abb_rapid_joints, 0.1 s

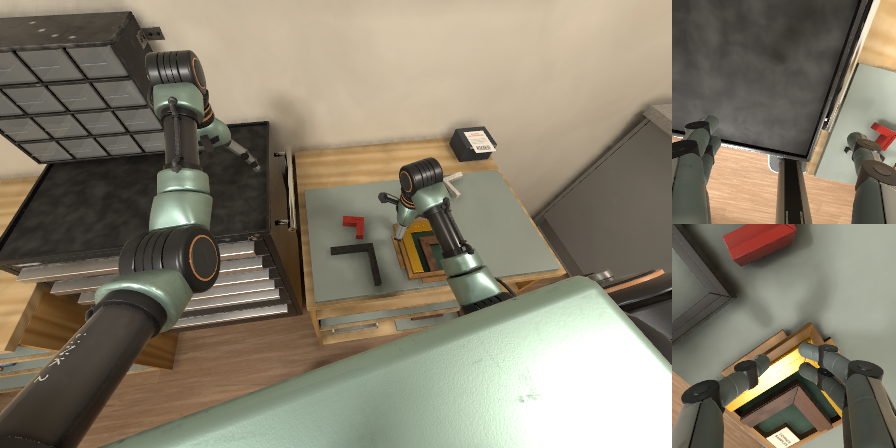R joints 6 17 104 14 -107 45, 453 -329 898, 4 -5 -100, 74 -66 6, 28, tips 0 -23 145, 12 23 146, -12 23 146. L joints 56 -16 58 -10 -115 99, 638 92 1082, 0 0 -100, 0 -100 0, 126, tips 0 75 145, 12 -74 147, -12 -74 147. Torso joints 808. Base. Camera 121 -23 1556, 52 -17 -84, -31 -95 0
T_ROB_R: MoveAbsJ [6.5,16.7,103.6,14.5,-107.4,44.9], vmax, fine, tool0;
T_ROB_R: g_MoveTo 28.5;
T_ROB_R: Set_thumb [0.0,-22.9,144.5];
T_ROB_R: Set_index [11.5,22.7,146.0];
T_ROB_R: Set_middle [-11.5,22.7,146.2];
T_ROB_L: MoveAbsJ [56.2,-16.4,58.3,-10.1,-115.2,99.4], vmax, fine, tool0;
T_ROB_L: g_MoveTo 126.1;
T_ROB_L: Set_thumb [0.0,75.1,145.4];
T_ROB_L: Set_index [11.5,-74.1,146.5];
T_ROB_L: Set_middle [-11.5,-74.1,146.5];
Set_torso [807.9];
Set_base [0.0,0.0,0.0];

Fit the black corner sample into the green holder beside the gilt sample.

T_ROB_R: MoveAbsJ [5.9,8.2,106.1,4.4,-110.7,64.6], vmax, fine, tool0;
T_ROB_R: g_MoveTo 33.1;
T_ROB_R: Set_thumb [0.0,-25.7,145.5];
T_ROB_R: Set_index [11.5,24.3,147.0];
T_ROB_R: Set_middle [-11.5,24.9,147.2];
Set_base [0.1,0.0,0.0];
